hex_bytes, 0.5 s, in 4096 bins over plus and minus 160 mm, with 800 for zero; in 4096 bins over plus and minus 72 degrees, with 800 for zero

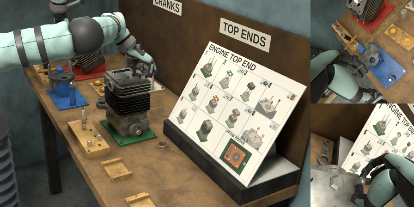R -29 484 1174, -1 100 0, 99 1 -13, 4, tips 14 27 89, 17 49 91, 5 37 55. L -329 430 1402, 19 91 -38, 42 -42 -80, 32, tips 13 -16 105, 20 -61 105, 5 -62 105. Base. Camera 1477, 1 44 90, 100 -2 0

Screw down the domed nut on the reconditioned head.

8017EB7F77FC809B25FFF8008008008008008008058077F38007F17FD8008008009898008008008008008008008008007FF8007FF
